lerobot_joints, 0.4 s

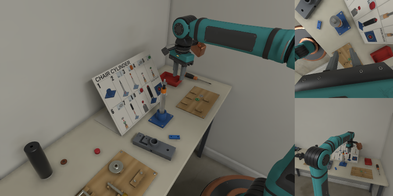R joints -5 -5 100 0 86 98, 600 47 1016, 0 1 -100, 100 -5 0, 35. Base. Camera 94 648 1455, 62 -51 -60, -62 -79 3
{"j1.pos": -4.9, "j2.pos": -5.4, "j3.pos": 99.6, "j4.pos": 0.3, "j5.pos": 85.8, "j6.pos": 97.9, "grip.pos": 32, "forward.pos": 0.0, "left.pos": 0.0, "turn_left.pos": 0.0}

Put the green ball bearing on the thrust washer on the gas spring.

{"j1.pos": 4.7, "j2.pos": -5.3, "j3.pos": 107.8, "j4.pos": 0.0, "j5.pos": 77.4, "j6.pos": 88.4, "grip.pos": 32, "forward.pos": -0.1, "left.pos": -0.1, "turn_left.pos": 0.0}
